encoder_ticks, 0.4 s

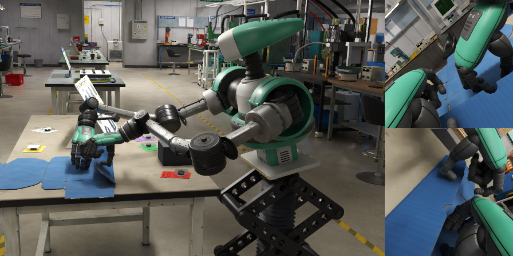R joints 72 20 -35 60 73 -85 -70, 657 -115 16, 16 1 -99, 3 100 1, 24, tips 10 27 123, 20 64 123, 4 70 125, -12 71 122, -28 73 109. L joints 79 21 -75 97 13 -76 72, 636 -23 48, 38 -1 -93, -93 4 -38, 27, tips 16 -18 106, 16 -77 107, 6 -44 74, -10 -40 66, -22 -39 60. Torso joints 156. Base. Camera 705 1524 494, -25 -95 -20, -97 25 3
2871,2271,1654,2735,2882,1084,1251,24,10,27,123,20,64,123,4,70,125,-12,71,122,-28,73,109,2951,2286,1196,3149,2192,1178,2864,27,16,-18,106,16,-77,107,6,-44,74,-10,-40,66,-22,-39,60,156,0,0,2048

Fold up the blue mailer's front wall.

2865,2263,1646,2705,2877,1090,1234,29,15,25,124,21,69,125,4,69,125,-12,71,122,-28,73,109,2952,2276,1198,3115,2201,1193,2855,27,15,-19,106,16,-77,107,6,-43,74,-10,-40,65,-21,-39,60,155,0,0,2048
